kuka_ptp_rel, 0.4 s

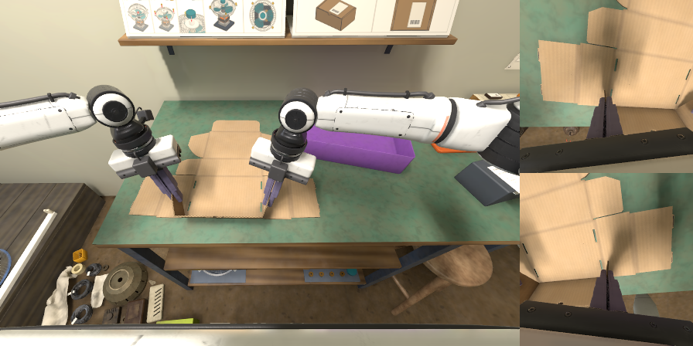R joints 84 24 -94 96 92 -76 91, 419 -24 55, -10 17 -98, -34 -93 -13, 2. L joints 86 52 -97 102 96 -78 63, 430 219 54, -11 -15 -98, 27 -96 12, 2. Torso joints 352. Base. Head 0 52. Camera 145 -1 514, 62 0 -78, 0 -100 0

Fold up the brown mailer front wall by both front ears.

R: PTP_REL {A1 -4.65, A2 13.90, A3 1.97, A4 10.95, A5 -2.65, A6 11.27, A7 24.74}
R: GRIP(0.0)
L: PTP_REL {A1 -3.66, A2 10.97, A3 1.34, A4 1.38, A5 6.85, A6 8.96, A7 16.07}
L: GRIP(0.0)
